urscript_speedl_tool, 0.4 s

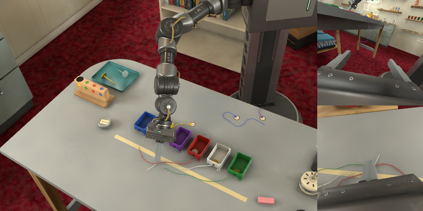R -102 1170 804, -21 73 -65, -95 0 30, 0. L 674 1317 1088, -99 13 7, 7 3 100, 110. Camera 2062, -6 73 68, 100 8 0

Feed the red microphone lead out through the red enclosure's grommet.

speedl(in_tool([0.052, -0.207, 0.033, 0.42, 0.23, -0.40]), a=5) # right
rq_move(255) # right
speedl(in_tool([0.000, 0.000, 0.000, 0.00, 0.00, 0.00]), a=5) # left
rq_move(0) # left
